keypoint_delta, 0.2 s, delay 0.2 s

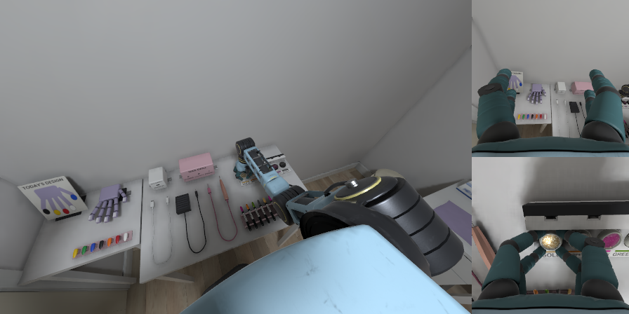R 41 707 469, 0 100 0, 95 0 32, 13, tips 19 -14 131, 19 16 131, -19 16 131, -19 -15 131. L -473 205 76, -21 37 91, 95 -14 28, 112, tips 19 66 131, 19 -66 131, -19 -66 131, -19 66 131. Base. Head -33 50. Camera 1536, 0 76 64, 100 0 0

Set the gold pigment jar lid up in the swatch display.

R501501500488501495511501503t500492500i500507500m500507500r500493500 L500500500 B500500500
